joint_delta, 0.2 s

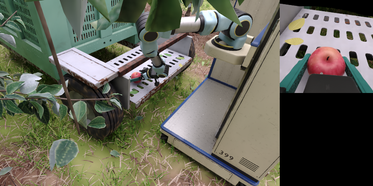R joints 37 86 -22 124 22 -68 39, 294 -591 351, 5 -82 -57, -100 -7 1, 76. Torso joints 385. Camera 1118 63 1082, -62 -46 -63, -62 78 6

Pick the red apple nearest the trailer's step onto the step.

R502506501492501502499494
